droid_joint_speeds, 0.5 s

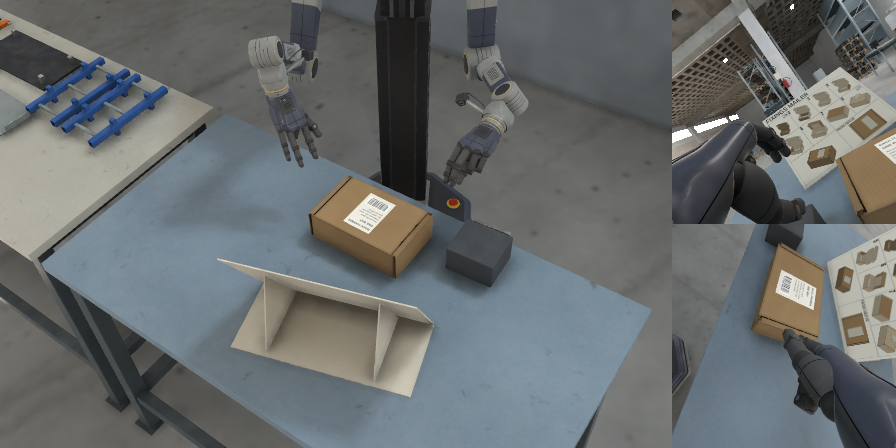R joints 15 33 -8 95 19 -115 -39, 464 -235 1033, -26 -23 -94, 70 62 -34, 0, tips 56 103 74, 26 141 100, 6 36 72, -17 145 98, -39 121 88. L joints 19 17 -6 88 59 -48 -53, 613 180 1047, 56 -32 -76, -70 31 -64, 52, tips 15 -13 125, 24 -80 126, 7 -80 125, -10 -40 66, -21 -39 59. Torso joints 709. Base. Camera 1882 171 2284, -66 -15 -74, -14 99 -7

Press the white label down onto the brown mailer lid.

done
